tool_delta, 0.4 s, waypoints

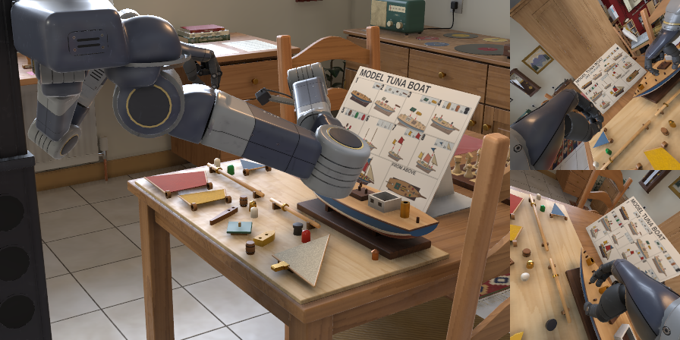R 128 512 1520, 2 100 -1, 35 0 94, 38, tips 15 20 124, 24 74 126, 6 74 125, -10 40 66, -22 39 59. L -105 388 1719, 33 94 10, -90 34 -27, 0, tips 15 -42 124, 24 -50 125, 6 -50 125, -10 -41 60, -22 -41 55. Base. Camera 651, 0 32 95, 100 1 0

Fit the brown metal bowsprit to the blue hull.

R567495510499501448494t500504500i500497500m500497499r499500500l500500500 L500500500500500500501t500497499i500502500m500502500r500500500l500500500 B500500500
